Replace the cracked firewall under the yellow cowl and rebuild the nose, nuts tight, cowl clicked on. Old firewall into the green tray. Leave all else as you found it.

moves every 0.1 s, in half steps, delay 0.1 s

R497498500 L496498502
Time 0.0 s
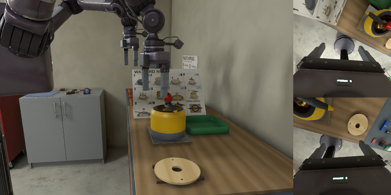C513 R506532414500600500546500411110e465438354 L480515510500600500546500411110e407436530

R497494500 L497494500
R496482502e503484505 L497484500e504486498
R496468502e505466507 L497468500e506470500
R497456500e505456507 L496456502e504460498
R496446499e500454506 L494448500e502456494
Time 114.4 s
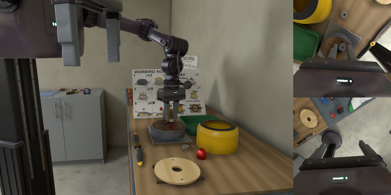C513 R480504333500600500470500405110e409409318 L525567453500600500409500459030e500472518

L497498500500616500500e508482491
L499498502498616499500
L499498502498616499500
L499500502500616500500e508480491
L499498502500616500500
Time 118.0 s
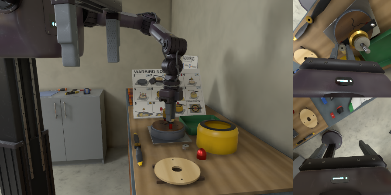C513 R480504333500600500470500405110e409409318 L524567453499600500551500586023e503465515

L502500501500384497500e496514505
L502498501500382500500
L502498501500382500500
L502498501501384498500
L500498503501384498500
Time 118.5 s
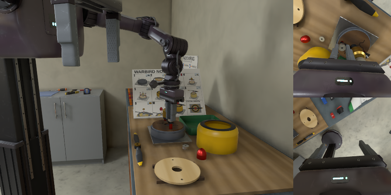C513 R480504333500600500470500405110e409409318 L525567453500600500446500584023e501470517

L499498502500384500500e498512499
L499500502500382500500
L499500502500382500500
L499498502500384500500e498508499
L499498502501384498500e503496497
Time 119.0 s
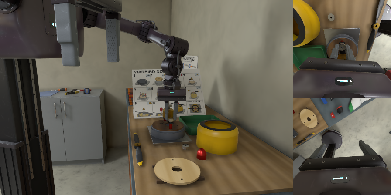C513 R480504333500600500470500405110e409409318 L525567453500600500401500489022e500474518

L500498500501384498500
L500500500500384500500e502502494
L500500500498384499500e504494495
L500500500500384500500
L499500502500390500510
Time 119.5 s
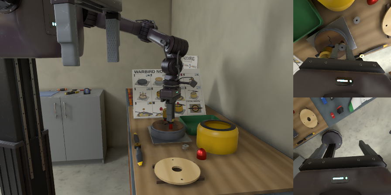C513 R480504333500600500470500405110e409409318 L524567453500600500465500406022e500473518

L499500502500424500508
L500500503500464500500
hold
L500500503500498497500
L497498500
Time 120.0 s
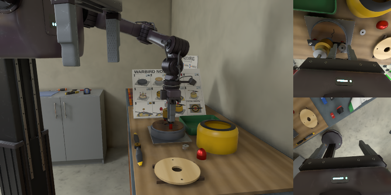C513 R480504333500600500470500405110e409409318 L525567453500600500511500401032e499476518

L497498500500500500500
hold
hold
hold
L497498500500550500500e507490492
L497496500500598500500
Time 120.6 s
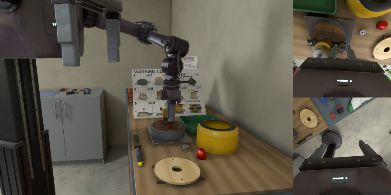C513 R480504333500600500470500405110e409409318 L525567453500600500507500400030e499476518

L497496500500616500500
L497498503500618500500e507482495
L499498502500616500500
L497498500500616500500
L497500500500616500500
